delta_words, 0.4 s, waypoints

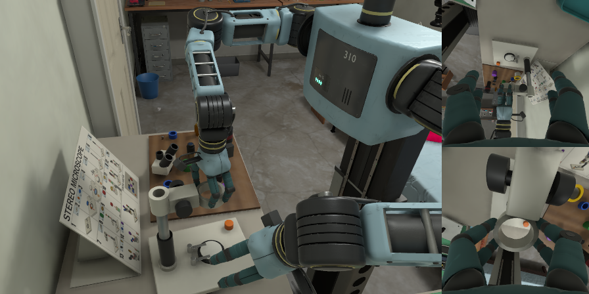R -16 554 581, -2 100 0, -51 -1 86, 54, tips 19 -34 130, 19 36 131, -19 35 131, -19 -33 131. L 63 464 337, -25 84 49, -89 0 -46, 112, tips 19 66 131, 19 -66 131, -19 -66 131, -19 66 131. Base. Camera 811, 1 59 81, 100 -1 0

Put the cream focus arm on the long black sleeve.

R down 39 tipleft 1 close 15t499533489i502448475m502449475r502549476 L right 0 B500500500
